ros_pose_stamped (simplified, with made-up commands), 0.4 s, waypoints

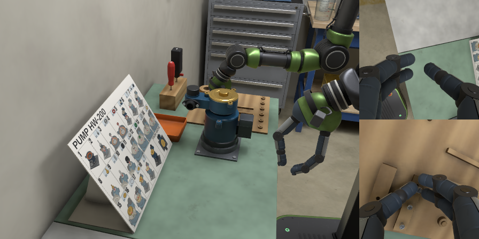R 500 -236 39, -14 -27 -95, -93 -30 22, 2, tips 0 -11 146, 12 7 146, -12 10 147. L 399 457 293, 34 25 -91, 87 -45 20, 13, tips 0 15 145, 12 -14 147, -12 -15 147. Base. Camera 590 1042 740, 5 -85 -52, -100 -7 2
right_pose: {position: {x: 0.5003, y: -0.2362, z: 0.0394}, orientation: {x: 0.805, y: -0.573, z: 0.021, w: 0.152}}
right_gripper: {position: 0.0023}
right_thumb: {thumb_x: 0.0000, thumb_y: -0.0110, thumb_z: 0.1457}
right_index: {index_x: 0.0115, index_y: 0.0074, index_z: 0.1460}
right_middle: {middle_x: -0.0115, middle_y: 0.0096, middle_z: 0.1467}
left_pose: {position: {x: 0.3993, y: 0.4567, z: 0.2931}, orientation: {x: -0.824, y: -0.524, z: -0.216, w: 0.017}}
left_gripper: {position: 0.0128}
left_thumb: {thumb_x: 0.0000, thumb_y: 0.0153, thumb_z: 0.1452}
left_index: {index_x: 0.0115, index_y: -0.0140, index_z: 0.1468}
left_middle: {middle_x: -0.0115, middle_y: -0.0151, middle_z: 0.1470}
base: {forward: 0.0000, left: 0.0000, turn_left: 0.000}

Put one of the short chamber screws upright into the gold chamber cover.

right_pose: {position: {x: 0.5177, y: -0.1879, z: 0.1179}, orientation: {x: 0.834, y: -0.530, z: 0.029, w: 0.151}}
right_gripper: {position: 0.0007}
right_thumb: {thumb_x: 0.0000, thumb_y: -0.0096, thumb_z: 0.1450}
right_index: {index_x: 0.0115, index_y: 0.0075, index_z: 0.1459}
right_middle: {middle_x: -0.0115, middle_y: 0.0084, middle_z: 0.1462}
left_pose: {position: {x: 0.3993, y: 0.4568, z: 0.2931}, orientation: {x: -0.824, y: -0.524, z: -0.216, w: 0.017}}
left_gripper: {position: 0.0124}
left_thumb: {thumb_x: 0.0000, thumb_y: 0.0146, thumb_z: 0.1444}
left_index: {index_x: 0.0115, index_y: -0.0142, index_z: 0.1469}
left_middle: {middle_x: -0.0115, middle_y: -0.0155, middle_z: 0.1469}
base: {forward: 0.0000, left: 0.0001, turn_left: 0.000}
